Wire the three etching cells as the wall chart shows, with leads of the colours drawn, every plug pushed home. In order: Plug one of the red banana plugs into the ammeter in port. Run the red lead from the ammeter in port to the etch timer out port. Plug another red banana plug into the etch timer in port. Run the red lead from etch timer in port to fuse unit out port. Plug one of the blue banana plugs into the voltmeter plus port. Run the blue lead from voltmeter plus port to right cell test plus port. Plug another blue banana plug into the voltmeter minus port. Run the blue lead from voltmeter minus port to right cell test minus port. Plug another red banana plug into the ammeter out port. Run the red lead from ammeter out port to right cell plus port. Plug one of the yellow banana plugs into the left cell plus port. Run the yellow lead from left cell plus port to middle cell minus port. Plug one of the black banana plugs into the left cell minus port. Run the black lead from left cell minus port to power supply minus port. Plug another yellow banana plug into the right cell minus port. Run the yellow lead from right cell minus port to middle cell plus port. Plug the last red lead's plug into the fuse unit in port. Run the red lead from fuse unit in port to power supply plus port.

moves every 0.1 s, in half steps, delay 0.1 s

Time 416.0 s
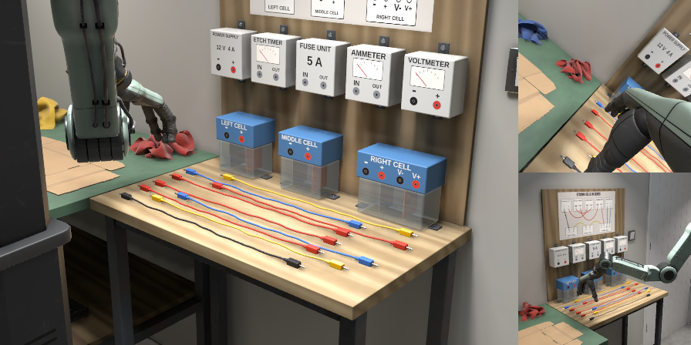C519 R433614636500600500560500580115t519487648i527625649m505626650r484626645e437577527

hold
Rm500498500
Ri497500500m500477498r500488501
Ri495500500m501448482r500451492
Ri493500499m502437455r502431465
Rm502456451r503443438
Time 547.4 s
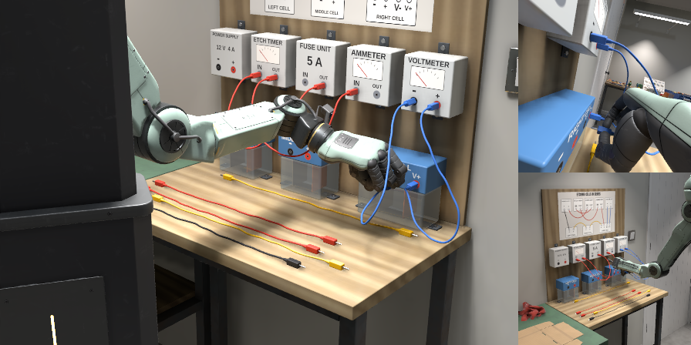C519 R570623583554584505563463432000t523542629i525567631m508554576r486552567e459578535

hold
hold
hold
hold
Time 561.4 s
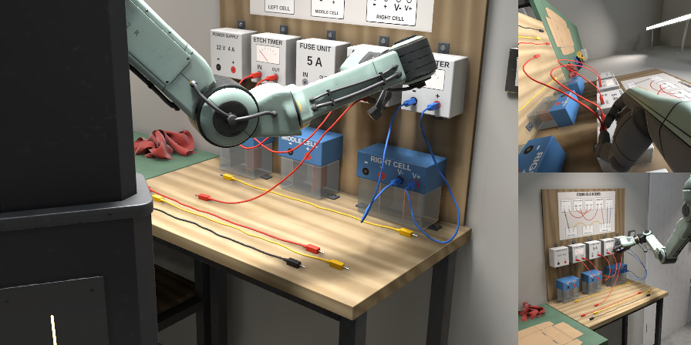C519 R559579604526566571430462561000t523543629i525569631m508554575r487552567e489566519

R506500505
R503500506
R503500506
R504498504
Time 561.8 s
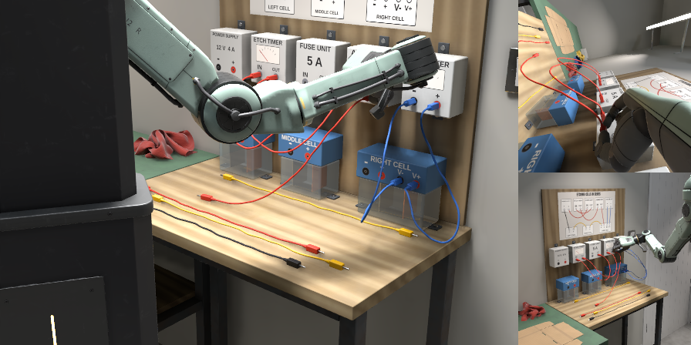C519 R560579606526566571430462561000t523543629i525569631m508554575r487552567e490564520

R506498505
R507500507r500500501
R507500507t501509496i502489493
R505502507t501511495i502487492
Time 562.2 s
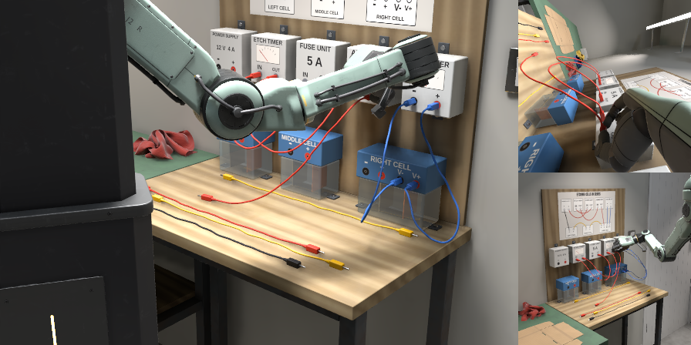C519 R561579606526566571430462561000t523543628i525569631m508554575r487552567e491563521

Rt501513494i502486491
Rt501515493i503484490
Rt502516492i504483489
Rt502517492i504482489
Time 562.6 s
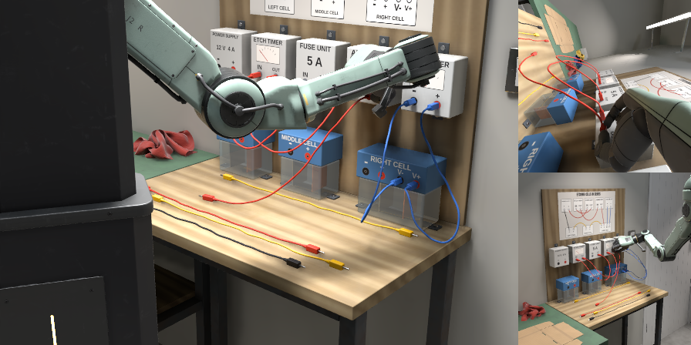C519 R562579607526566571430462561000t523543628i524569631m508554575r487552568e492563521

hold
Rt502521488i505478485m500500501
R504502502t503526485i506475481
R504502504t503526484i506474480
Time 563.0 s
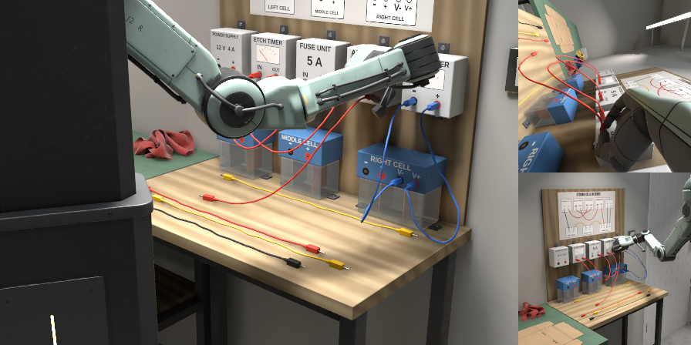C519 R562579607526565571430462561000t523543628i524569631m508554575r487552568e492563521

R505502507
R507502509502500498500m500500499
R509502509
R511502511
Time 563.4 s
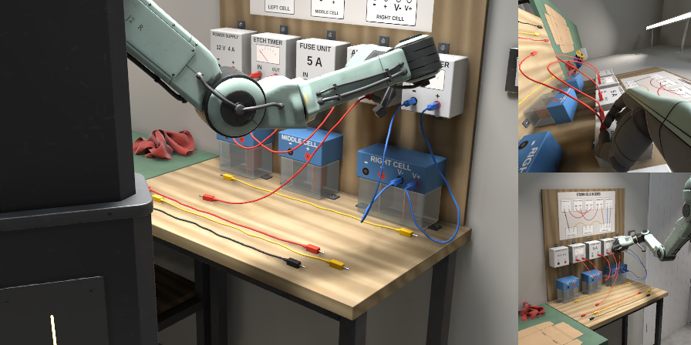C519 R562579607526565571430462561000t523543628i525569631m508554576r487552568e492562521

R513502513
R515502516502498498500
R516502518
R516502518t502527483i505474482
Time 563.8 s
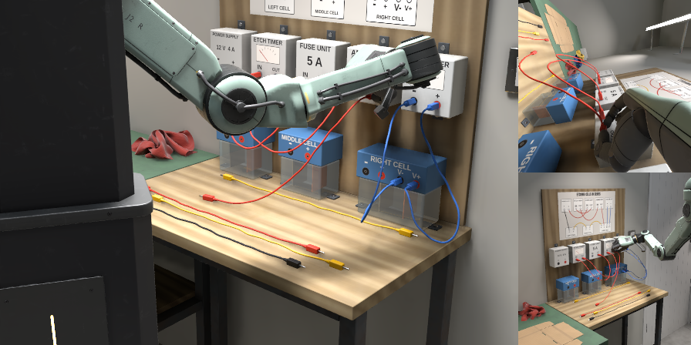C519 R562579608526564572429462559000t524543628i525569630m508554575r487552568e493561522

hold
hold
hold
hold
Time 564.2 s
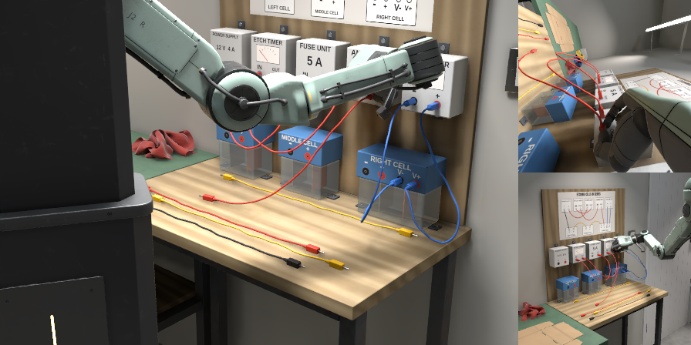C519 R563579609526564573429462559000t524543628i525569630m508554575r487552568e494560522

R507500507t501519490i503482490
R504500504t500505498i500495498
R502500502500500500500t500499500i500501500
R496498496
R482496478500502502500t500499500
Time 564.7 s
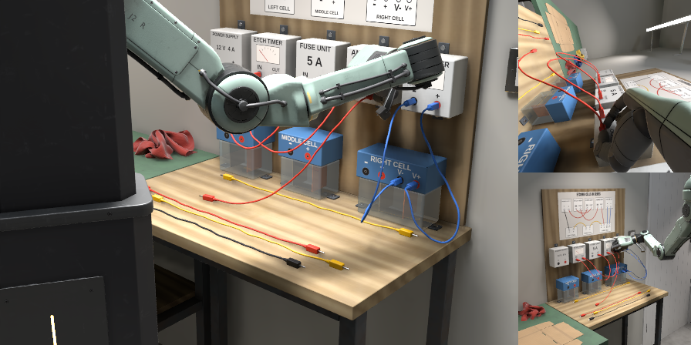C519 R563579609527563573429462559000t524543629i524569631m508554575r487552568e493561522

R462496462497506506500t500499500i500501500
R440508454493510511500t500496499i500503499
R428522453490514515500t499495500i499505500m500499505r500498504
R422538458488518519500m500498508r500499506
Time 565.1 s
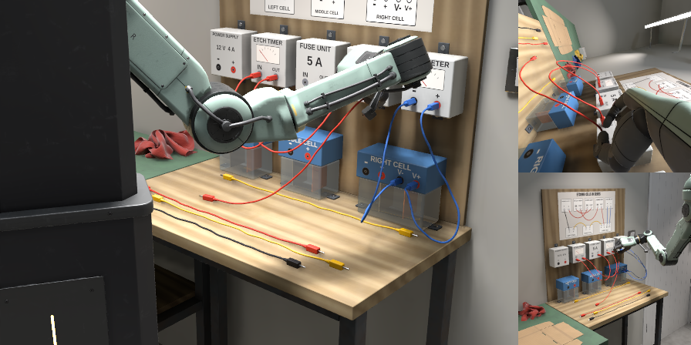C519 R556579602527567569433461564003t524540628i525572631m508554575r487552568e485570517

R413552463485522525500t498498500m500499510r500499506
R407564469485526531500t499499500m499500507r500499506
R404572476483528534500m499500505r500498505
R409576487482528536500m500500503r500498504
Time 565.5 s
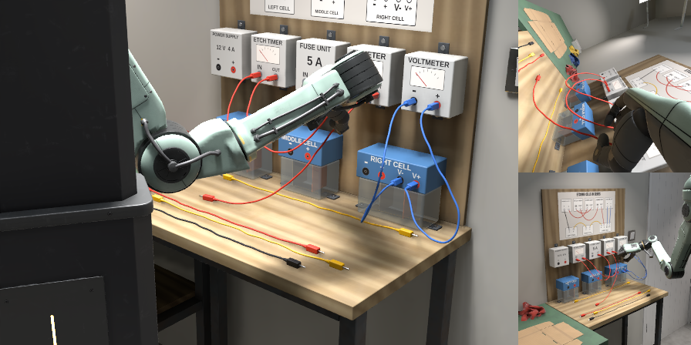C519 R537591592525578557453458578008t523537628i524575631m508552586r487550575e464584510

R413582501482528536500m500500502
R417588510483528532500
R420590516483530528500r500500501
R420588518483530526500m500500501
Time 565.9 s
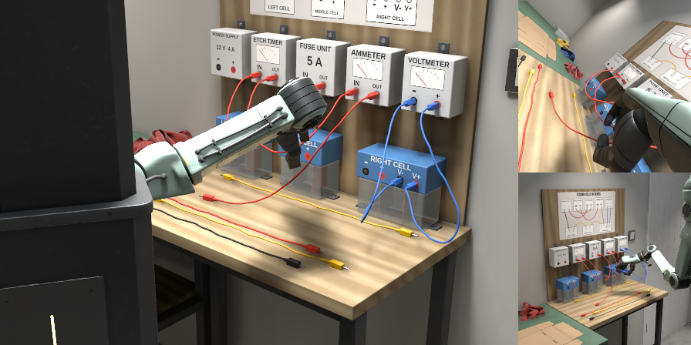C519 R516610591513590541483461591008t523536628i524576631m508552589r487548579e444590506

R418586518485528527500
R419582524485530527500
R424576533487534531500
R437558544489536531500
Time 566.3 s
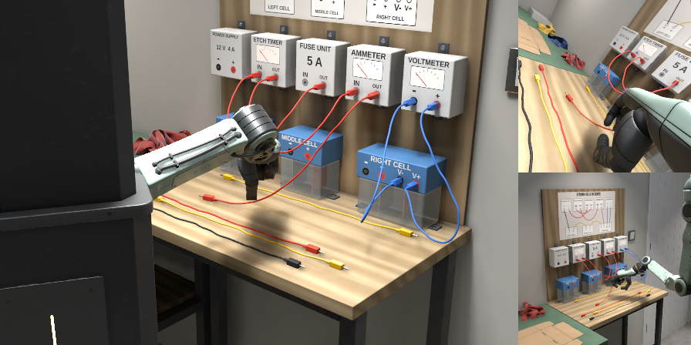C519 R498629595501596527513473595008t523536628i524576631m508552590r487548580e429593500

R456532554493536531500
R474510560495536530500
R484498561495534528500
R486494559495532526500
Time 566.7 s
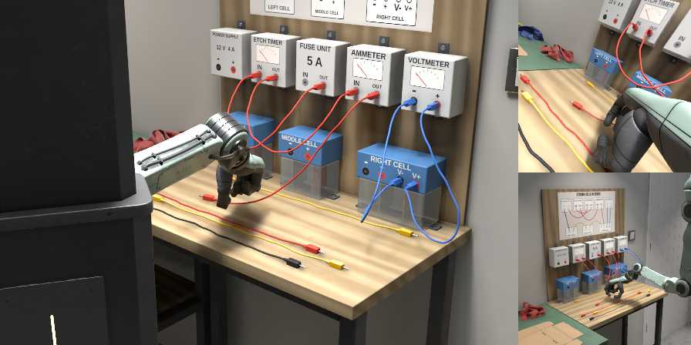C519 R487638606485596522543486589008t523536628i524576631m508552590r487548580e428593501

R487494553498526522500
R486498545498520518500
R485506533499514510500
R484510521500508504500
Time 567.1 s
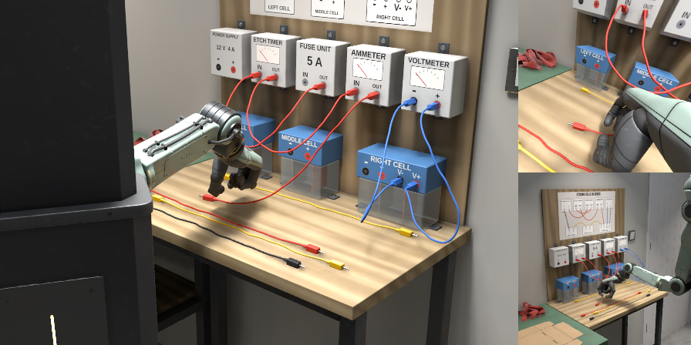C519 R483637618473593524562498579008t523536628i524576631m508552590r487548580e432592509

R489508509500504502500
hold
hold
hold
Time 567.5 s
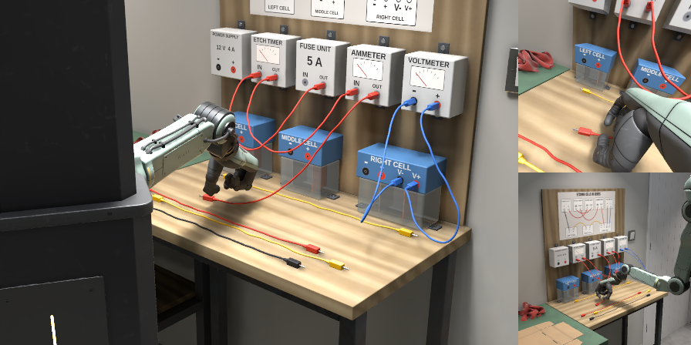C519 R481639621472593524565500576008t523536628i524576631m508552590r487548580e433592510

hold
hold
hold
hold
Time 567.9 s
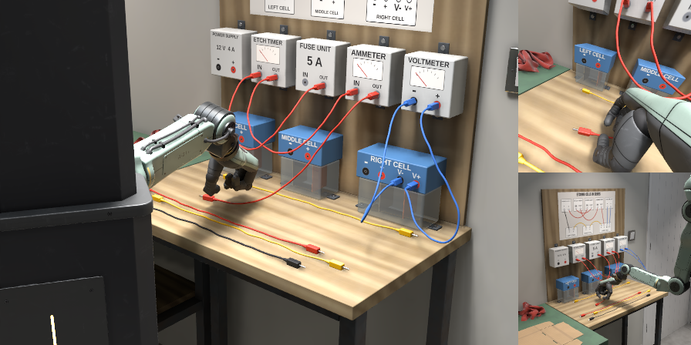C519 R481639621472593525565500576008t523536628i524576631m508552590r487548580e432592510

hold
hold
hold
hold
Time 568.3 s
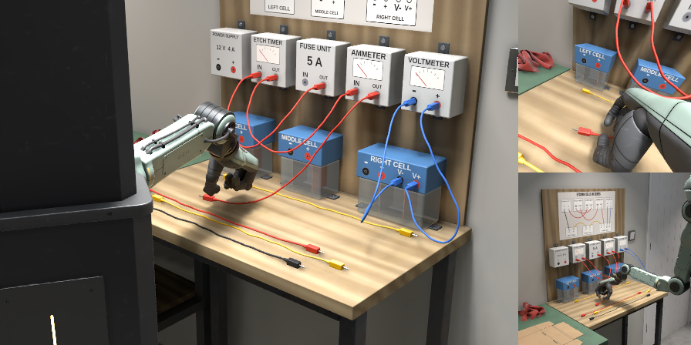C519 R481639621472593525565500576008t523536628i524576631m508552590r487548580e432592510

hold
hold
hold
hold
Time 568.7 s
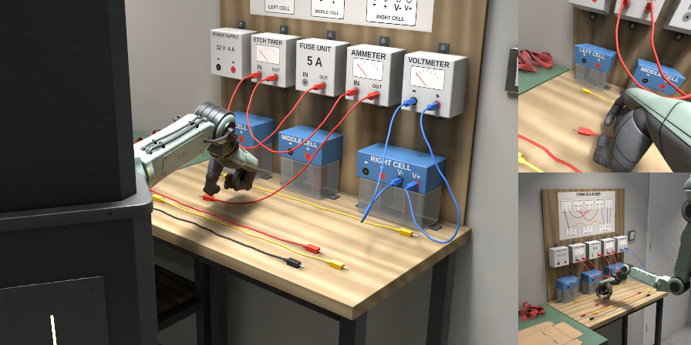C519 R481639621472593525565500576008t523536628i524576631m508552590r487548580e432592510

R483508514500502500500
R465516529500504502500
R463528530500504502500
R469536525
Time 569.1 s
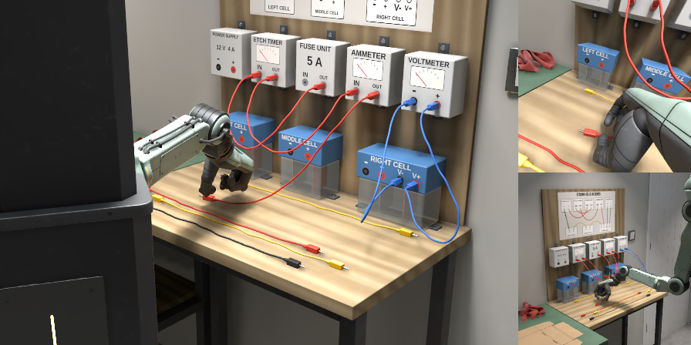C519 R477640624472593525566500575008t523536628i524576631m508552590r487548580e432592510

R483532514
R496524504502502500500
R500514498
hold
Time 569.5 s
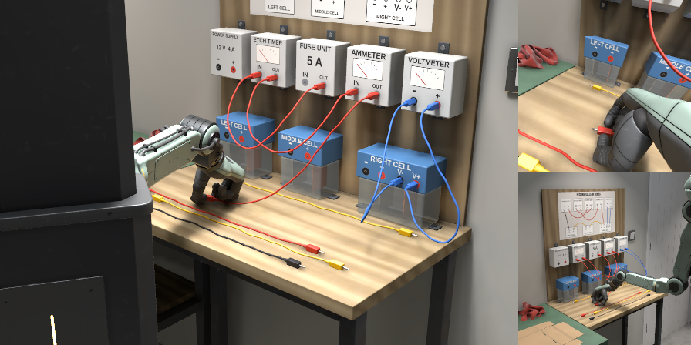C519 R473647627472592526567500574008t523536628i524576631m508552590r487548580e432591512

Rt499500501i499501500
hold
Rt499501501i500499500
Rt499504500i500495500
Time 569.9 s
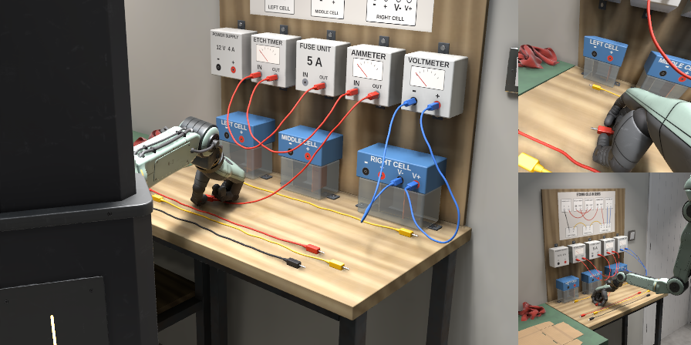C519 R473647627472592526567500574008t523537628i524576630m508552590r487548580e432591511

hold
Ri501495500
Rt499502501i500495501
hold
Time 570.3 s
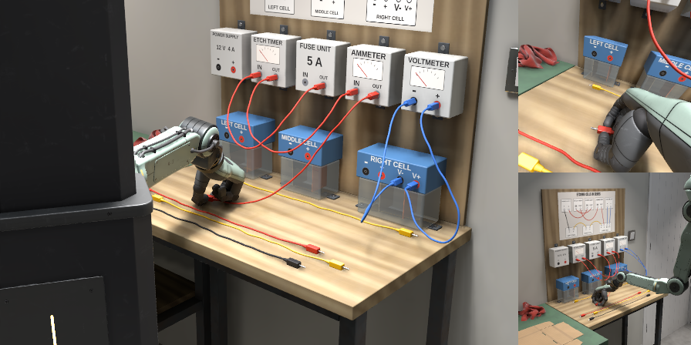C519 R473647627472592526567500574002t523540628i524570630m508552590r487548580e432591511

Rt499498500i500500499
Rt500505497i501494496m500500498r500501498
Rt501512494i503488493m500499496r500500496
Rt501516492i503485491
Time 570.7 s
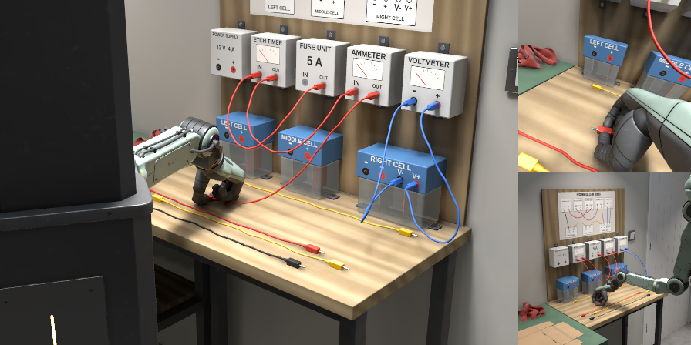C519 R473647627472592526567500574000t523541627i525568630m508552588r487549578e432591511

R500502500m500500496r500500496
R500496500t501517493i501484491m500500496r500500497
R500486498m500500496r500500497
R501464488500506498500t502512495i500487493m500500496r500501497
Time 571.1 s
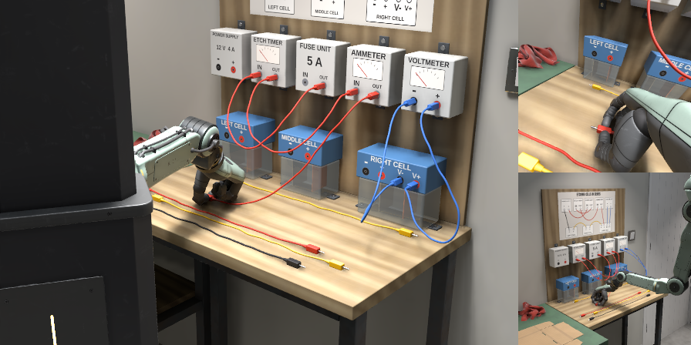C519 R473647627472592526567500574000t522542628i527568630m508552583r487548574e431591511

R503444474500512496500t502508497i500490495m500500496r500501497
R507438446503526494500t502507497i500491495m500500496r500501497
R516440423505540492500t501509495i500490494m500501497r500501497
R529450414503548492500t502512494i502488493
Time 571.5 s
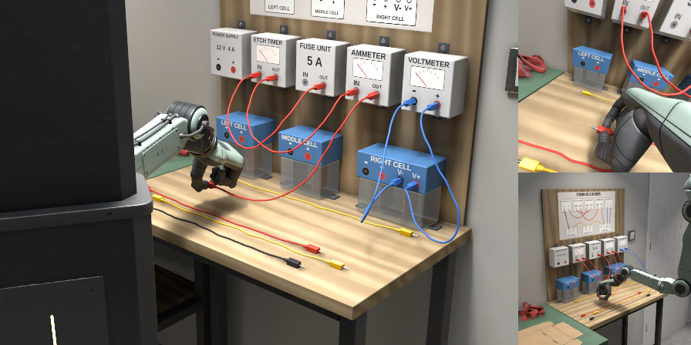C519 R475635619479593531578496563000t523542628i525568631m508552578r487550570e428592505

R544462420503550494500t502514493i503487492m500502499r500501498
R563474428501550494500t502515492i503485491m500502499r500502499
R579482437500550496500t502517491i503483490
R590486447500550496500i501483489
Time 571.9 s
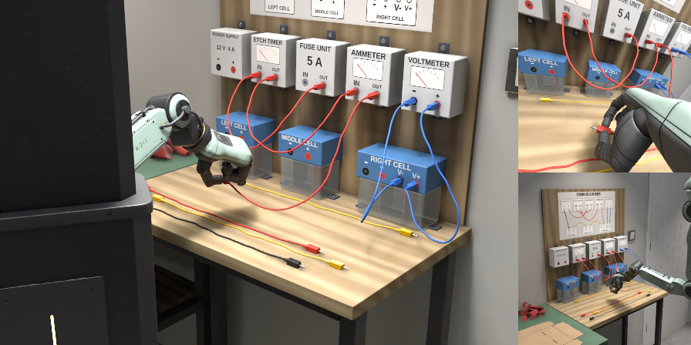C519 R487627602497593538595491530000t523542628i527567631m508554576r487552567e422593493

R597488453500548496500t503518491i502482489
R599488456500546498500t503518491
R600488460500546498500
R602488460500546496500
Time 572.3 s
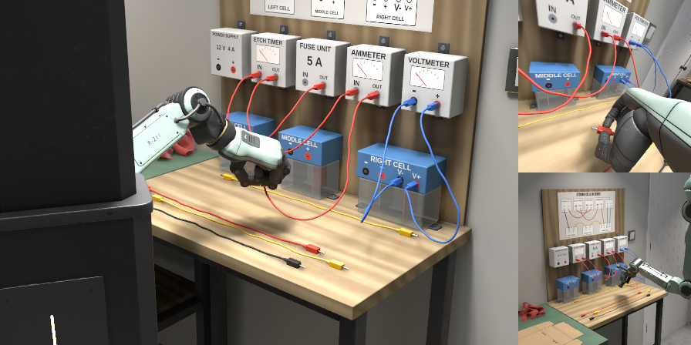C519 R508624592511592538599490495000t522542628i524568631m508554576r487552567e424593497

R600488462500546496500
R602490464498548496500
R603494470499548494500
R602498486497548492500
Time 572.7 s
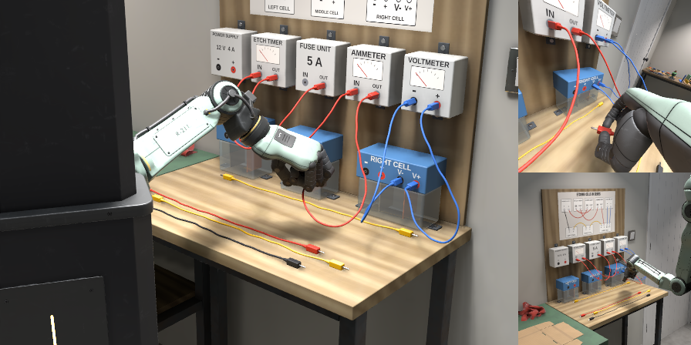C519 R531622583525591532591488461000t522542628i524568631m508554576r487552567e432592507

R598504504497548490500
R588504521497542490500
R575506532495532493500
R559502534496520496500
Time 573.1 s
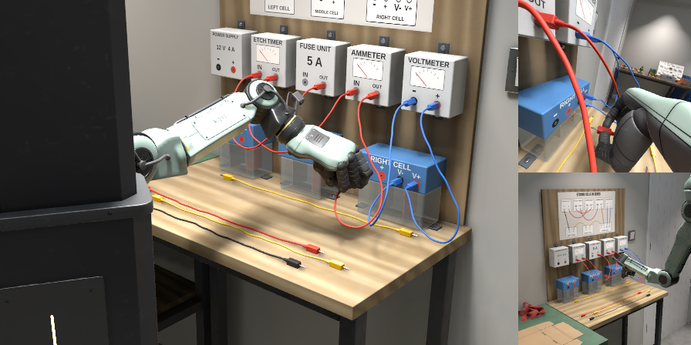C519 R552623584540590520573482434000t522542628i524568631m508554576r487552567e446587523

R541500530498512496500
R526500523498506498500
R516498518
R509498509t502518491i504482489
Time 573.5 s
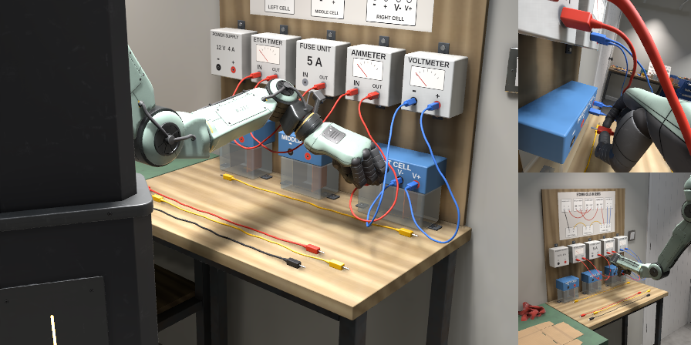C519 R560623590543589515567480429000t522542628i524568631m508554576r487552567e456580535

R504500502t502513494i503486492m500500499r500500499
Rt501509496i502490495
hold
hold
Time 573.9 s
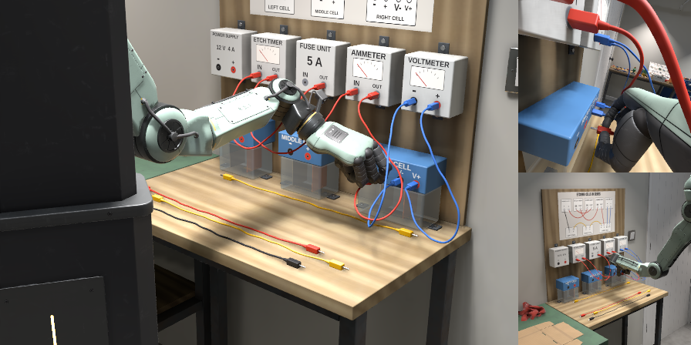C519 R561623591543589515567480429000t522542629i525568632m508554575r487552567e457579536

hold
R502498502500504498500
R503496506502508496500
R505496509
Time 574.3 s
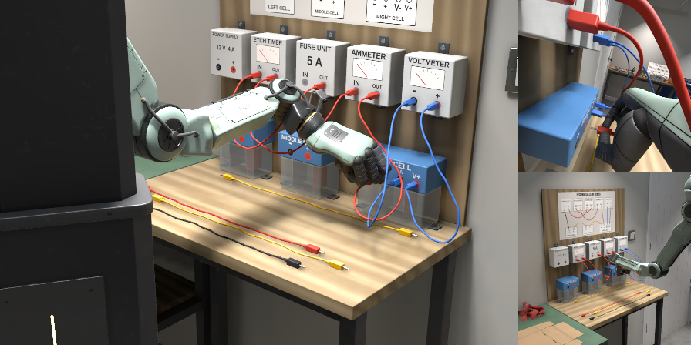C519 R562623591543589515566479428000t522542629i525568632m508554575r487552567e458578536

R505498507500502500500
R505500507
R505500507
R505500507
